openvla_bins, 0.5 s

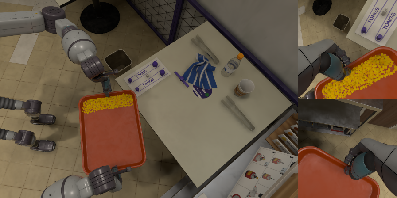R -165 347 956, -13 -26 96, 11 95 28, 0, tips 22 56 151, 33 76 153, 9 75 153. L -233 -28 1086, 6 81 58, 15 56 -81, 0, tips 22 -55 151, 33 -74 154, 8 -73 153. Base. Camera 1884, 3 -33 -94

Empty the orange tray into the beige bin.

128 128 128 128 128 128 0 128 128 128 128 128 128 128 128 128 128 128 128 128 128 128 0 128 128 128 128 128 128 128 128 128 89 192 109
